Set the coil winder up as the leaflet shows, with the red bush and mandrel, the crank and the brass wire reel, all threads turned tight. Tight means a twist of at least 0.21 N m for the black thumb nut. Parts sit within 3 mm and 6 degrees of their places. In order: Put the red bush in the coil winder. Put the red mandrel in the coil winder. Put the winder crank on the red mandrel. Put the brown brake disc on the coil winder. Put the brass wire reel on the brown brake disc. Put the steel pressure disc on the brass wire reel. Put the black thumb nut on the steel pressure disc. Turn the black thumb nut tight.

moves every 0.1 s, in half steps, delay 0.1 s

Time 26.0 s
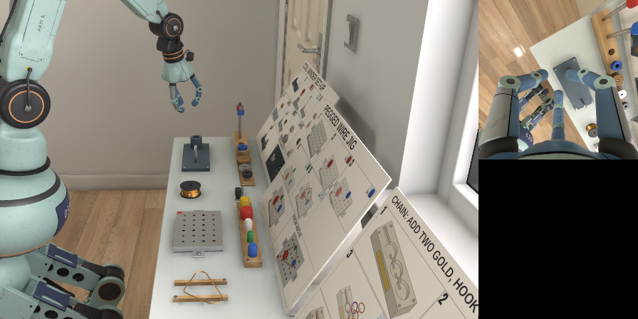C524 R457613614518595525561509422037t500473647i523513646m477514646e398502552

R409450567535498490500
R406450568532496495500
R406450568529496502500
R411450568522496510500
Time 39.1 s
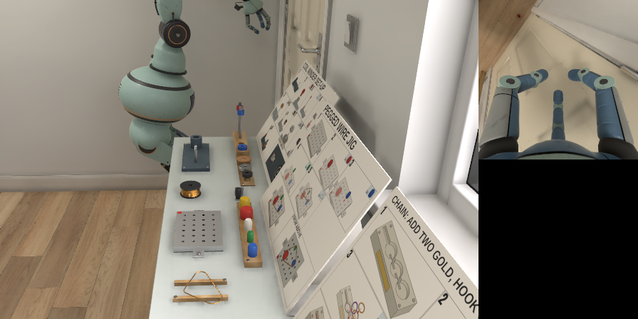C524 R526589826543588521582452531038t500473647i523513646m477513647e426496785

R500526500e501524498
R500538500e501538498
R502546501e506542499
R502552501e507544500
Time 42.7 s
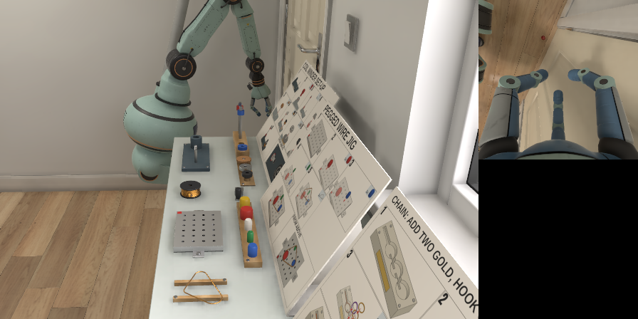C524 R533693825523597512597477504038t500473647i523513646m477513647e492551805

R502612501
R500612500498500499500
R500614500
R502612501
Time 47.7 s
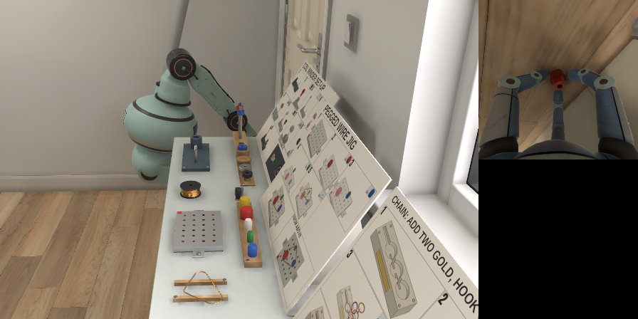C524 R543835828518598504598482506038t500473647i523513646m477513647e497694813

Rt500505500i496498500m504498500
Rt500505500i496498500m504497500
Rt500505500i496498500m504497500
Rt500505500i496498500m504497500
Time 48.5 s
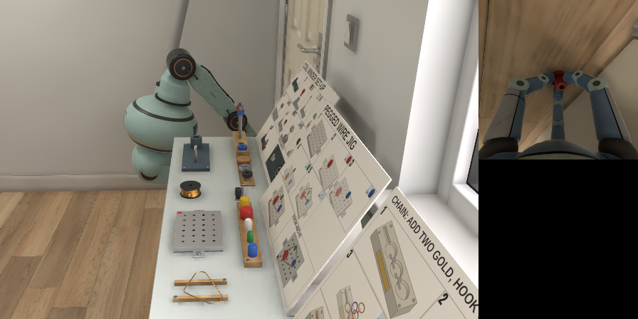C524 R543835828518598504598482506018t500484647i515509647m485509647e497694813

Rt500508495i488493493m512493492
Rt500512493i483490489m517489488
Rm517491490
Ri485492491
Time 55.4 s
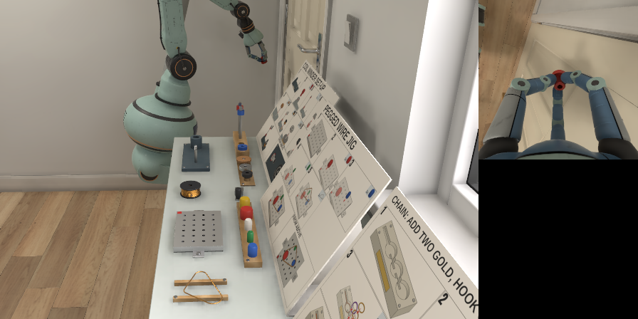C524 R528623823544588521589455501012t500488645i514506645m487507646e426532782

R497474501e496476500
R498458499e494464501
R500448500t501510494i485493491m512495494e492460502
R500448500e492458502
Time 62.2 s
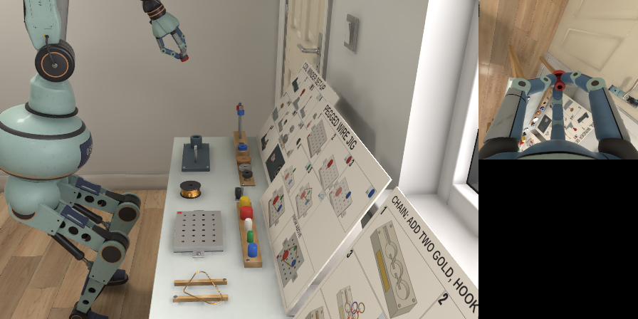C524 R450589673545587520589455499011t500489645i513506645m486507646e348496639

Rt502510495 B491484500
Rt502510495 B492487500
Rt502510494 B493489500
Rt502510494 B495491500
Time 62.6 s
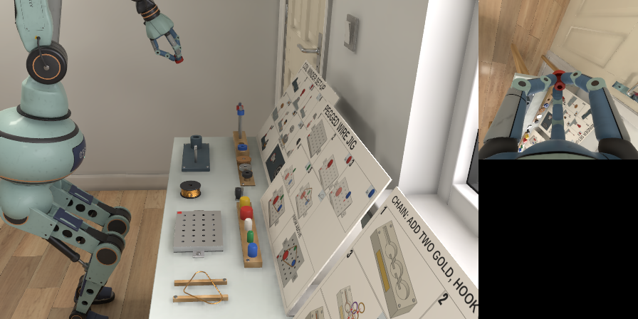C524 R446589667545587520589455499011t500489645i513506645m486507646e344496632

Rt502510495 B496494500
R502500501t502509495 B497496500
Rt502509495
Rt502510495
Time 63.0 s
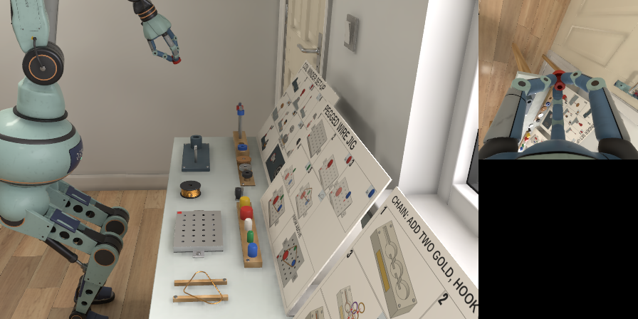C524 R445589664545587520589455499012t500489645i513506645m486507646e343496629

Rt502510495
Rt502510495
Rt502510495
Rt502510495m512496495
Rt502510495
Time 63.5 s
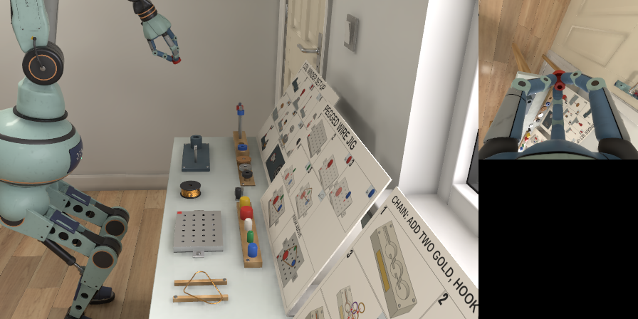C524 R445589664545587520589455499011t500489645i513506645m486507646e343496629

Rt502510495
Rt502509494m512495494
Rt502509495
R501500498500502500500t502509495
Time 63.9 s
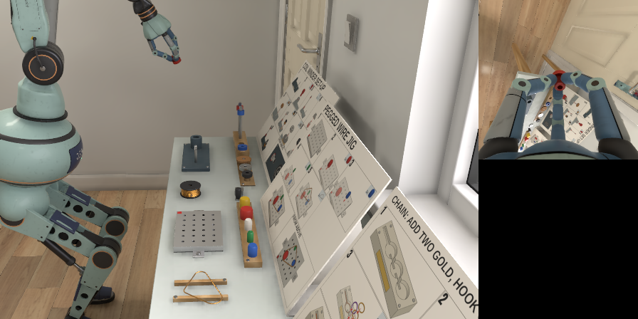C524 R445589664545587520589455499012t500489645i513506645m486507647e343496629

R501500487505512503500t502509495
R502502471511524509500t502509495
R504502450518540516500t502509495
R507504433525556521500t502509495
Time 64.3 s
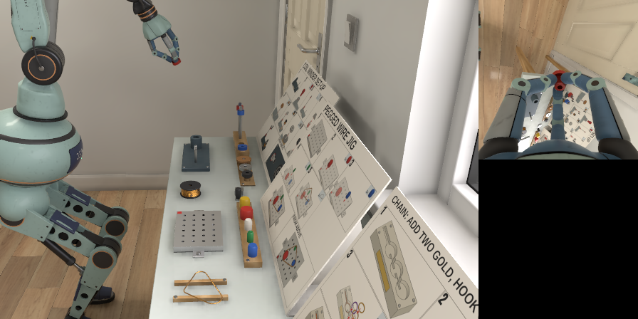C524 R445590660543588519590459485012t500489645i513506645m486507647e342496630

R509504416529570521500t502509495
R510506399534578522500t502509495
R510506389536582521500t502509495
R511508388536580518500t502509495
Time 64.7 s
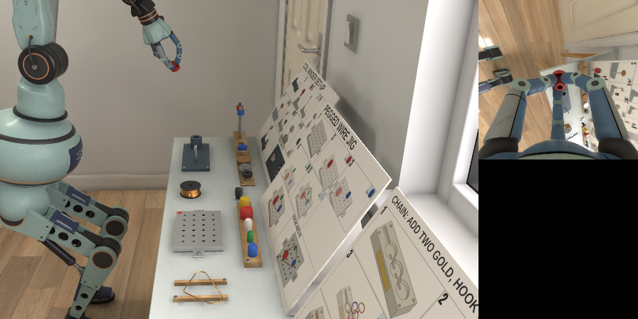C524 R447591641539590520573483434012t500489645i513506645m486507647e344496637

R511508383540582516500t502509495
R511508383542580513500t502509495
R516512384544578509500t502509495
R522514385546574506500t502509495
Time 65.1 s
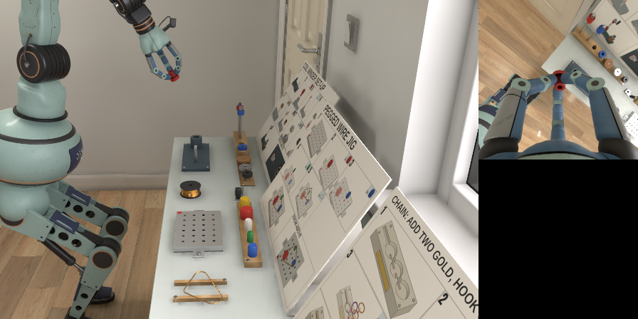C524 R449592616542587524523516404012t500489645i513506645m486507647e355497641

R528518390547568504500t502509495m512494494
R536522392549564501500t502509495
R545528398550558497500t502509495
R551532399552554493500t502509495
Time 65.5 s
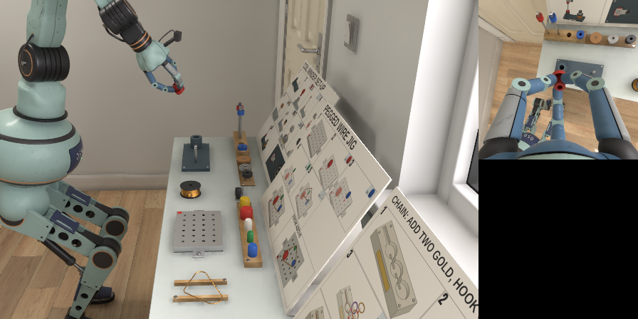C524 R456596592555577532476551417012t500489645i513506645m486507647e372499630

R557534408551546490500t502509495
R564536413550542489500t502509495
R568538418546536487500t502509495
R571544420544532483500t502509495
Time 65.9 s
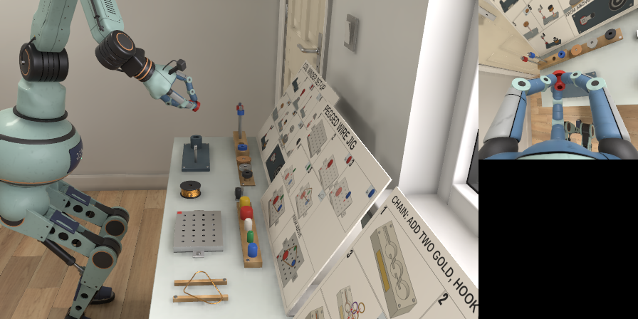C524 R469602572571560537458578454012t500489645i513506645m486507647e387509609

R567558429535524487500t502509495
R560574444525516490500t502509495
R544586469513508494500t502509495
R527594491t502509495
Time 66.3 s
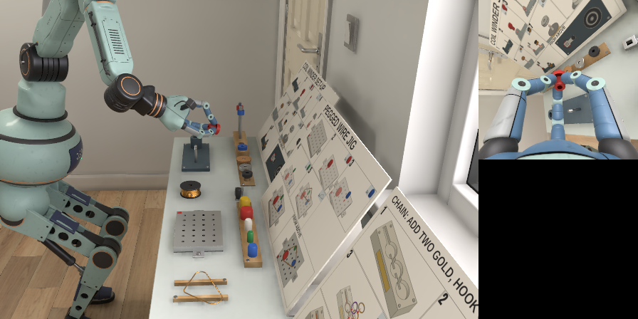C524 R482615558581544538460590481012t500489645i513506645m486507647e398525589

R517586504t502509495i484493491
R510572507t502509495
R506556506t502509495
R502544504t502509495
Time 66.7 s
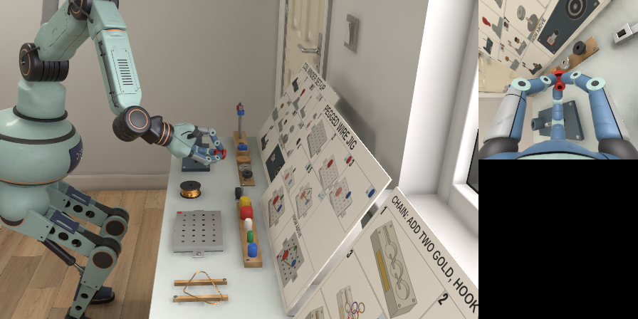C524 R486632557581544538460590482012t500489645i513506645m485507647e405538582

R500532500t502509495
R500528500t502509495
R499518502t502509495
Rt502509495m513495493
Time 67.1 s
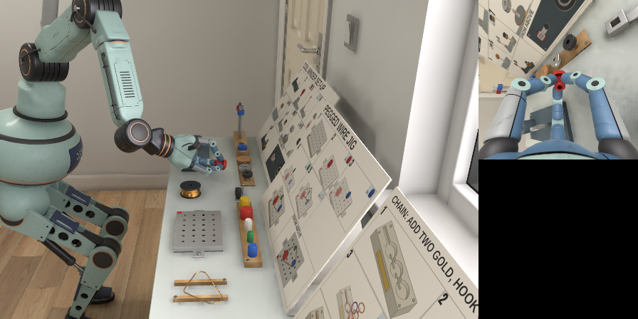C524 R486639558581544538460590481012t500489645i513507645m485507647e408543580

R500500500t502509495
Rt502509495
Rt502509495m513495494
Rt502509495
Rt502509495
Rt502509495
Rt502509495
R502504501t502509495
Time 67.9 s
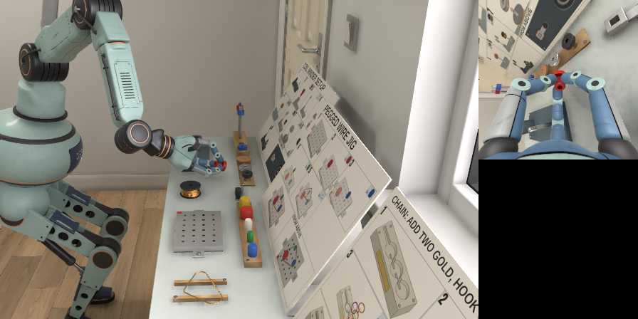C524 R486639558581544538460590481012t500489645i513507645m486507646e408543580

R503508502t502509495
R503510502t502509495
R502510501t502509495
R500510500t502509495
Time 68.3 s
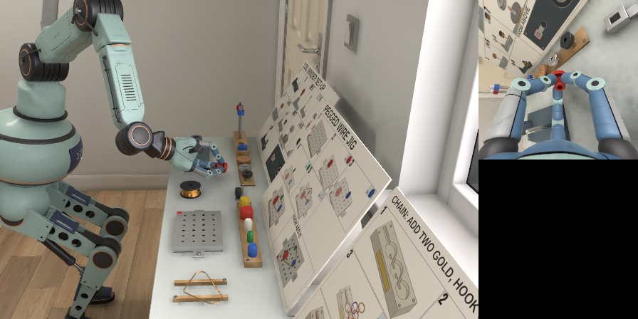C524 R486641558581544538460590481012t500489645i513507645m486507646e408544579

R500510500t502509495
R500508500t502509495
R500506500t502509495
R500504500t502509495
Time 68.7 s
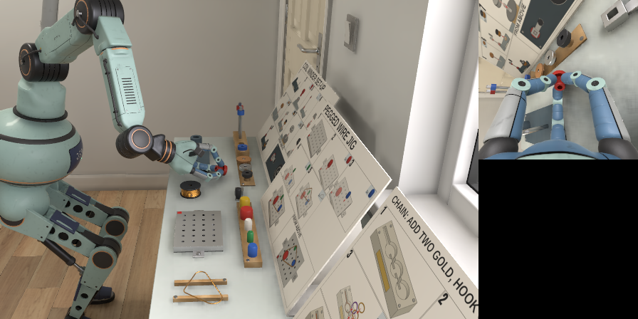C524 R486643558581544538460590481012t500489645i513507645m486507646e409546579

R500504500t502509495
R500504500t502509496
R500504500t502509496
R500504500t502509495
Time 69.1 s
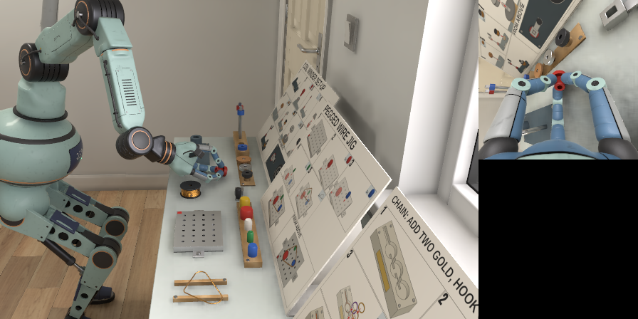C524 R486644558581544538460590481012t500489645i513506645m486507646e409546579

R500500500t502509495
Rt502509495
Rt502509495
Rt502509495i485492491
Rt502509495
Rt502509495
Rt501506497i490495495m508497497
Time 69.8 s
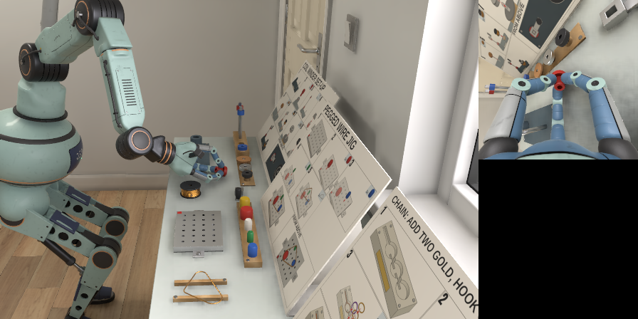C524 R486644558581544538460590481012t500488645i513506645m486507646e409546579

Rt500501499i497499499m502499499
Rt500498500i501501500m499501500
Rt500496500i503502500m497502500
Rt500493500i505503500m495503500
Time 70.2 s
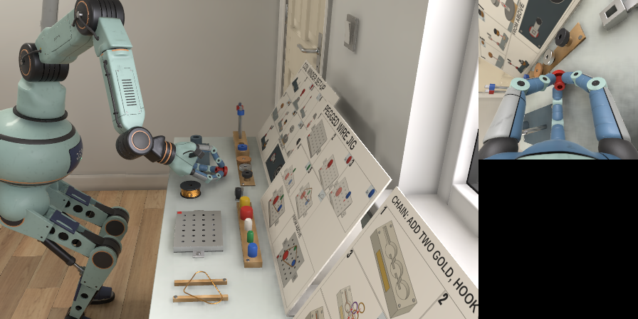C524 R486644558581544538460590481015t500487645i514507645m484507647e409546579

Rt500492501i507505501m495504500
Ri504503501m497503500
Rt500496501m499502500
hold
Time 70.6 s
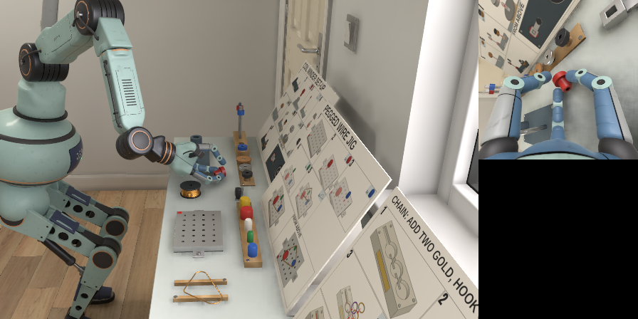C524 R486644558581544538460590481029t500479646i520511646m480511647e409546579

hold
R498498499
R496496495
R493492493
R490490493
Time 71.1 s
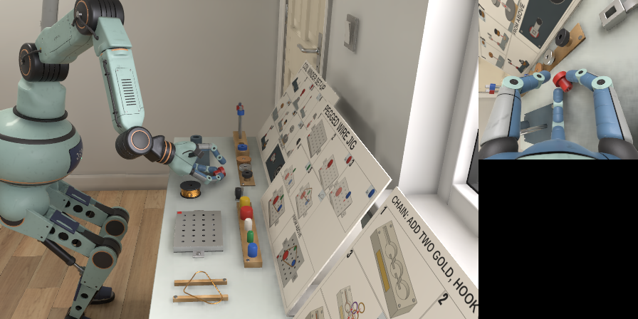C524 R486643557581544538460590481030t500477646i520511646m480511647e409546578

R487488494
R485488493
R489490495
R494492498502498501500
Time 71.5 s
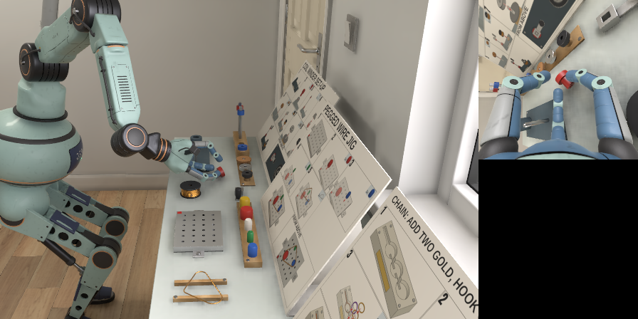C524 R483641556582544538460590481030t500477646i520511646m480511647e407544578

R496490500503494507500
R495488497501492513500t500498500i502501500m498501500
R495482497500486522500
R499478497501482532500t500498500m499501500
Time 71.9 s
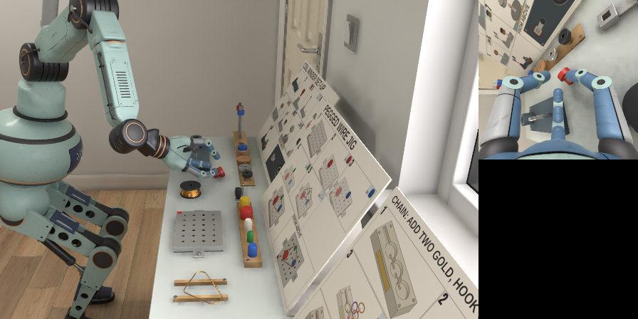C524 R482639556578547541457588481030t500477646i520511646m480512647e406543578

R504474500497480538500
R509472504488482540500
R514472504483486541500
R517472506479488544500
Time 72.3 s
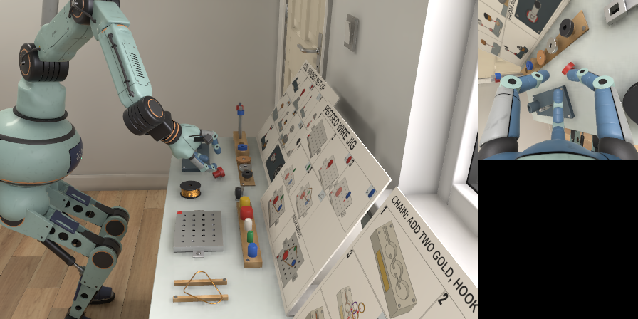C524 R482634556557566549439574472034t500475646i522512646m478512647e407539582

R521480509473492542500
R524490511468496541500
R523502512467502540500
R520508510463506538500
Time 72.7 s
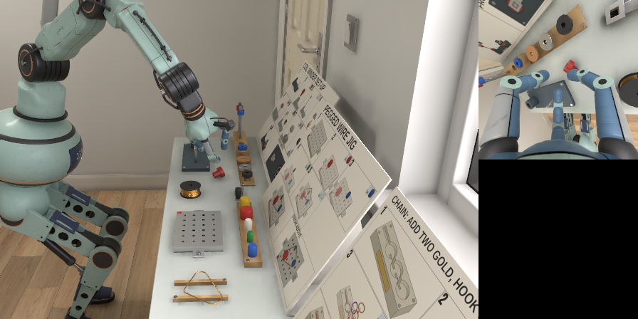C524 R485631557530588537422545457034t500475646i522512646m478513647e411538589

R513512509463508535500
R510510507463508531500
R508508505469508523500
R506506506478506512500
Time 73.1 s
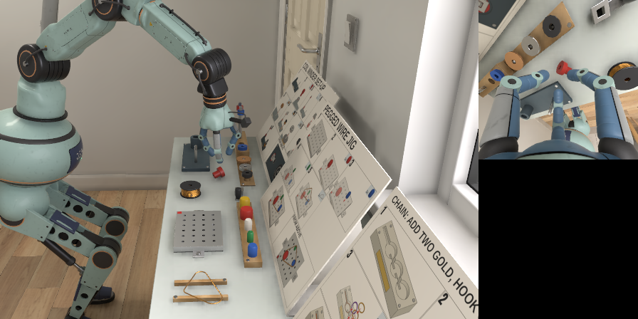C524 R488633558506599511412510454034t500475646i522512646m478513647e418540598

R502504504487502506500
hold
hold
hold
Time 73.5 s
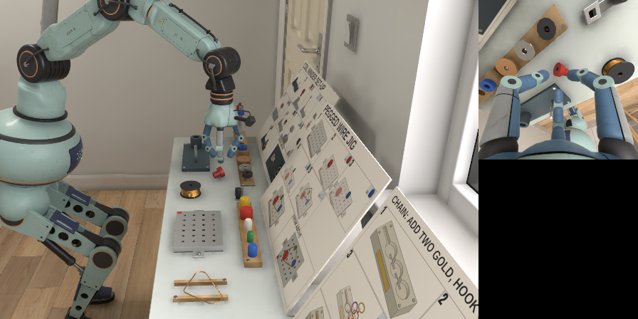C524 R489633558500600500410500456034t500475646i522512646m478513647e419540601

hold
R498510499
R496520500
R494528498
R494530498
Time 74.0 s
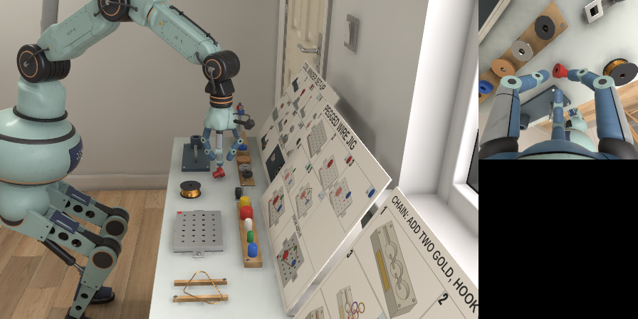C524 R488636558500600500410500456034t500475646i522512646m478513647e420540601

R496530500
R500526500
R500524500
R500526500
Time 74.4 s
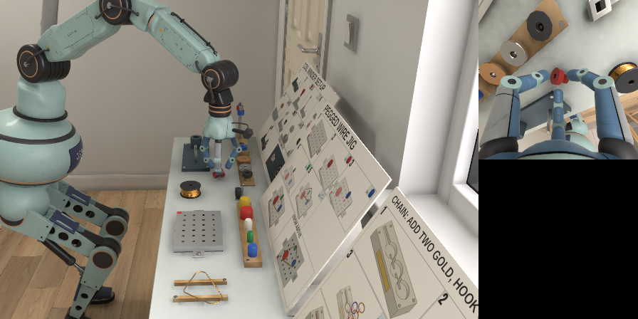C524 R487642558500600500410500456034t500475646i522512646m478513647e421542600

R500522500
R500518500
hold
hold
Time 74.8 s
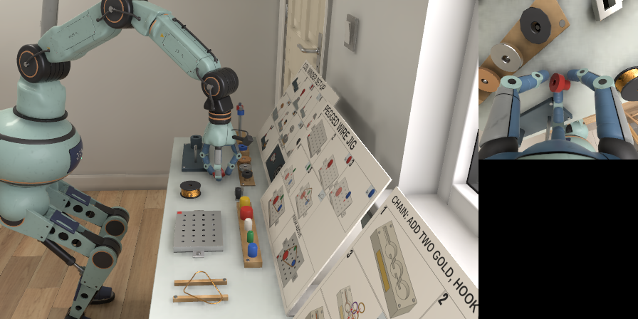C524 R487647558500600500410500456034t500475646i522512646m479512647e422544599

Rt500505500i496498500m504497500
hold
Rt500505500m504497500
Rt500505500i496498500m504498500
Rt500505500i496498500m504498500
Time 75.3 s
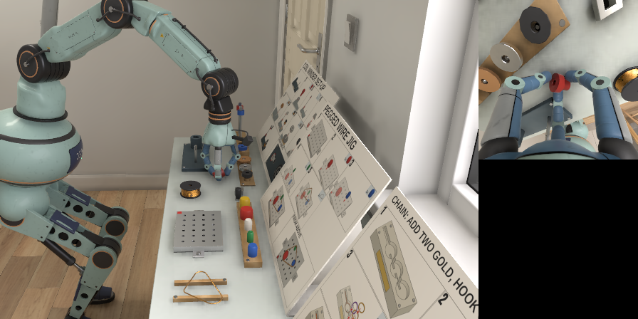C524 R487647558500600500410500456025t500480646i519510646m482510647e422545599

Rt500505500m504498500
Rt500505500i496498500m504498500
R500502500t500502499i497498499m503498499
Rt500507496i491495495m509495495
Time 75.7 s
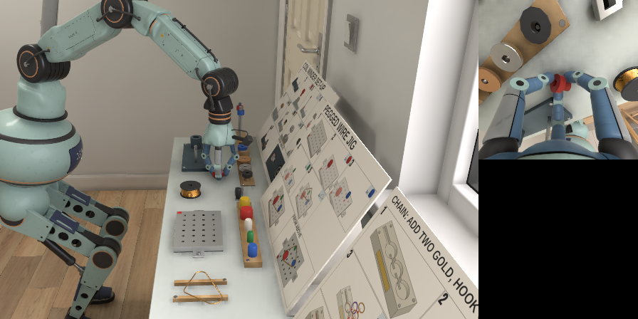C524 R487646558500600500410500456019t500484647i516509647m485509647e422544600

Rt500511494i485491491m515491491
Rt500513493i484491490m516491490
Rt500512494i485492492m515492491
hold
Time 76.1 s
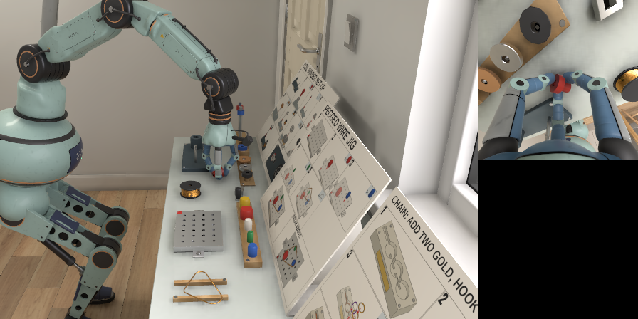C524 R487647558500600500410500456014t500485646i514508645m487507646e422545599

hold
Ri487493493m513493493
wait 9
R500496500
R500492500
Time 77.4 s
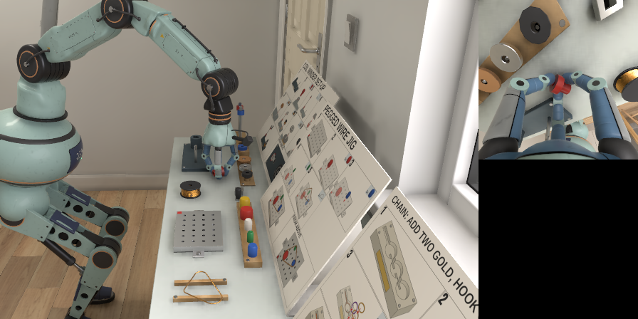C524 R487647558500600500410500456013t500486646i513507645m488507645e422545599

R500488500
R500484500500496500500
R500480500500484500500
R500478500499468497500
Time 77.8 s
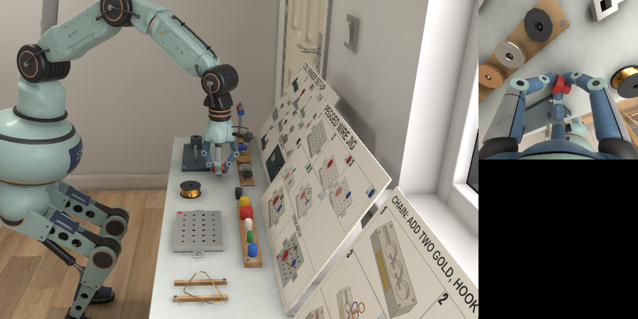C524 R487644558500600500412500453013t500486646i513507645m488507645e421543600

R497474498498446496500m512492494
R492474497497426498500
R485476497497416498500
R479482496497412501500
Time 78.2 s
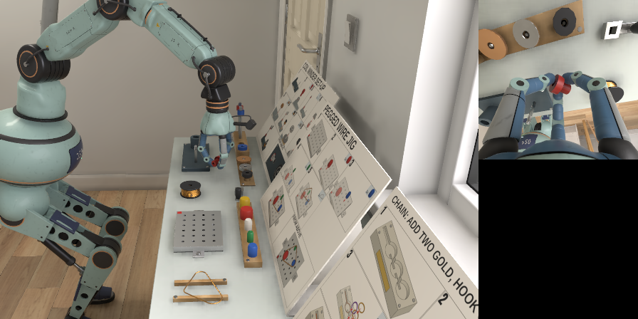C524 R486638558502600499441500419013t500486646i513508645m487507645e419539601

R476488494497412501500t500512494i488492494m513493493
R474496493499412502500
R472498492498410503500
R470500490498410503500
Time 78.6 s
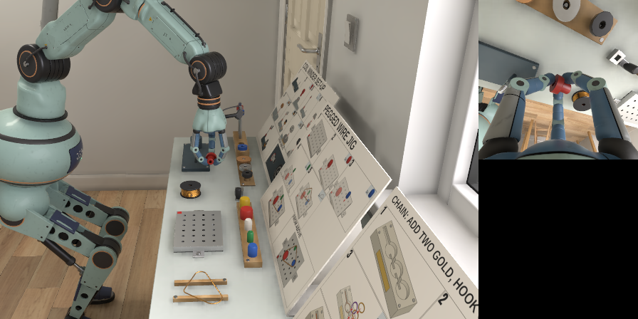C524 R481636557503600498504498400013t500486646i514507645m488507645e416534601

R472500492498412503500
R471500493498410503500
R471500493499410502500
R470502490499410502500
